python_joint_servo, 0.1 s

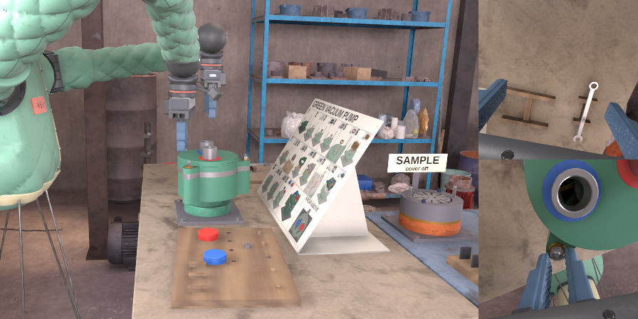R joints -51 139 57 137 107 -67 -87, 512 -118 151, 0 0 -100, -16 -99 0, 17. L joints 99 46 -84 126 -79 96 -96, 593 121 207, 0 0 -100, -6 100 0, 110. Torso joints 547. Camera 508 -1324 389, 12 97 -22, 99 -11 3
right.servo_j([-0.889, 2.426, 0.996, 2.385, 1.862, -1.163, -1.519])
right.gripper.move(0.017)
left.servo_j([1.721, 0.800, -1.474, 2.198, -1.375, 1.673, -1.670])
left.gripper.move(0.110)
torso.move(0.547)

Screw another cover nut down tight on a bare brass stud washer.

right.servo_j([-0.923, 2.405, 1.030, 2.387, 1.846, -1.194, -1.826])
right.gripper.move(0.009)
left.servo_j([1.720, 0.800, -1.475, 2.198, -1.377, 1.672, -1.670])
torso.move(0.548)
